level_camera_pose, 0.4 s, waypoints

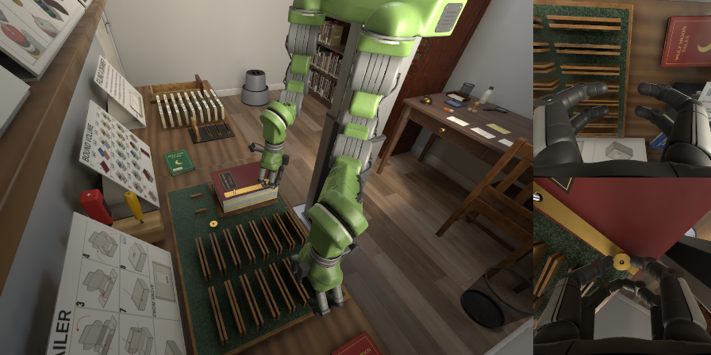R 45 581 633, 0 100 0, 44 0 90, 19, tips 18 -18 146, 18 17 146, -18 6 142, -18 -6 142. L 130 554 245, 1 100 -1, 41 -1 -91, 36, tips 18 27 131, 18 -26 131, -18 -26 130, -18 26 131. Base. Camera 695, 3 66 75, 100 -5 0
R511645408500600500544500590019t500500500i500500500m500500500r500500500 L533638311501600499541499409036t500500500i500500500m500500500r500500500 B500500500

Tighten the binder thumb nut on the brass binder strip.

R508645406500600500595500530004t500521491i500471486m500484492r500516492 L533639311501600499541499409036t500500501i500499500m500501500
